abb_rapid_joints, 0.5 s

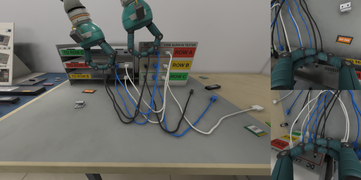R joints 121 31 -89 77 94 -98 -27, 536 -45 141, 9 -35 -93, -11 93 -36, 4, tips 0 -12 130, 12 8 129, -12 10 131. L joints 89 58 -61 96 92 -77 -40, 538 112 92, 5 -30 -95, 11 95 -30, 4, tips 0 12 130, 12 -8 130, -12 -10 132. Torso joints 427. Base. Head 0 29. Camera 193 0 188, 88 0 -48, 0 -100 0
T_ROB_R: MoveAbsJ [120.7,30.6,-89.5,77.0,93.6,-97.8,-27.1], vmax, fine, tool0;
T_ROB_R: g_MoveTo 4.0;
T_ROB_R: Set_thumb [0.0,-12.0,129.5];
T_ROB_R: Set_index [11.5,8.2,129.4];
T_ROB_R: Set_middle [-11.5,9.9,131.1];
T_ROB_L: MoveAbsJ [89.3,57.6,-60.7,95.5,92.3,-77.1,-39.8], vmax, fine, tool0;
T_ROB_L: g_MoveTo 3.8;
T_ROB_L: Set_thumb [0.0,12.2,129.9];
T_ROB_L: Set_index [11.5,-7.9,129.8];
T_ROB_L: Set_middle [-11.5,-9.6,131.7];
Set_torso [427.3];
Set_base [0.0,0.0,0.0];
Set_head [-0.1,28.6];

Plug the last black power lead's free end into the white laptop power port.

T_ROB_R: MoveAbsJ [120.7,30.3,-89.5,76.6,93.5,-97.8,-27.4], vmax, fine, tool0;
T_ROB_R: g_MoveTo 0.0;
T_ROB_R: Set_thumb [0.0,3.5,118.3];
T_ROB_R: Set_index [11.5,-1.8,123.5];
T_ROB_R: Set_middle [-11.5,-4.3,122.7];
T_ROB_L: MoveAbsJ [89.8,57.0,-60.7,94.2,92.6,-77.6,-37.7], vmax, fine, tool0;
T_ROB_L: g_MoveTo 0.0;
T_ROB_L: Set_thumb [0.0,-4.5,118.6];
T_ROB_L: Set_index [11.5,3.2,123.1];
T_ROB_L: Set_middle [-11.5,6.5,122.4];
Set_base [0.1,0.1,0.0];
Set_head [0.1,28.7];
